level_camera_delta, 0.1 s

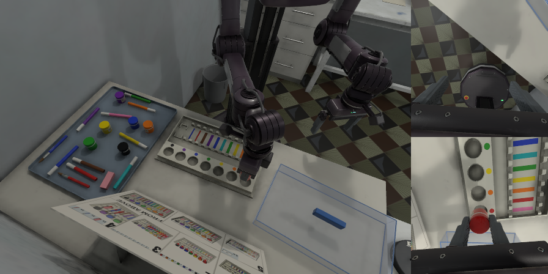R 133 578 288, -1 100 0, 41 0 91, 34. L 432 572 446, 0 100 0, -99 0 -14, 110. Base. Camera 670, 2 82 58, 100 -2 0

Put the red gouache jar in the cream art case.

R508500498499498499466 L500500500
